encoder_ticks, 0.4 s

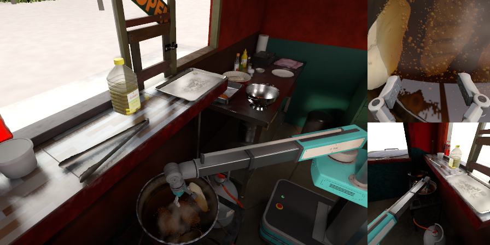R joints -50 223 223 2 -104 53, 615 673 761, -18 -16 -97, 3 98 -17, 70. Torso joints 451. Camera 271 1164 1628, 47 -67 -57, -82 -57 0
1484,223,223,2070,865,2646,70,451

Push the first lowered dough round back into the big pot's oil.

1484,223,223,2070,865,2646,70,461
